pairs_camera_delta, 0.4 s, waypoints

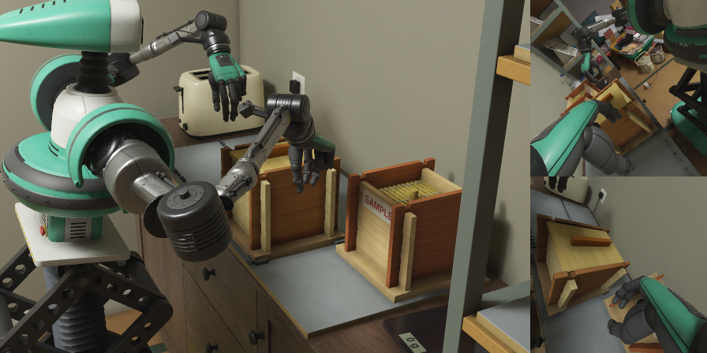R 82 12 1471, 0 91 41, 50 -36 79, 27, tips 15 26 124, 24 68 125, 6 67 125, -10 40 66, -22 39 59. L -102 -159 1743, 2 93 37, -40 -34 85, 70, tips 15 -4 125, 24 -89 125, 6 -90 126, -10 -40 66, -21 -39 59. Base. Camera 842, 0 -91 -41

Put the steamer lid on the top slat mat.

done
